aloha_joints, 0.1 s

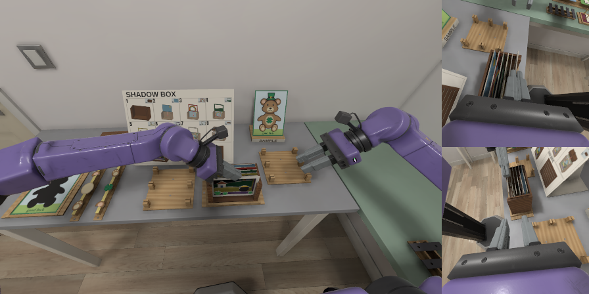R joints 135 99 57 116 105 96 -92, 401 -300 180, 9 77 -63, 99 -11 0, 28. L joints 108 31 77 110 116 44 -44, 411 -100 154, -8 -73 -67, -99 10 0, 1. Torso joints 693. Base. Camera 131 -13 562, 70 -11 -71, -15 -99 0
[1.893, 0.537, 1.345, 1.921, 2.027, 0.775, -0.767, 0.01, 2.365, 1.730, 0.998, 2.025, 1.841, 1.682, -1.612, 0.30, 0.693, 0.000, 0.000, 0.000]

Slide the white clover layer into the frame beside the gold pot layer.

[1.875, 0.538, 1.328, 1.929, 2.013, 0.751, -0.764, 0.00, 2.365, 1.731, 0.998, 2.025, 1.841, 1.683, -1.612, 0.30, 0.693, 0.000, 0.000, 0.000]
